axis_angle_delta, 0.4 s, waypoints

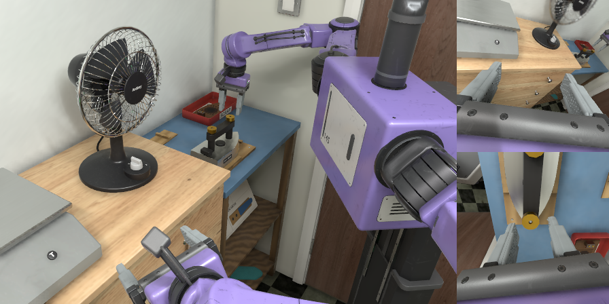R 287 -495 167, 4 -4 -100, 89 -46 5, 48. L 511 301 321, 35 -87 -36, -87 -44 22, 94. Base. Camera 495 757 775, -14 -84 -52, -99 13 5

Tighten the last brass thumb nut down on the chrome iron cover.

right position: 2.8 -3.3 7.7; rotation: -0.76 -0.65 0.00 19.7; gripper: 7.0
left position: 0.0 0.0 0.0
base: 0.0 0.0 0.0
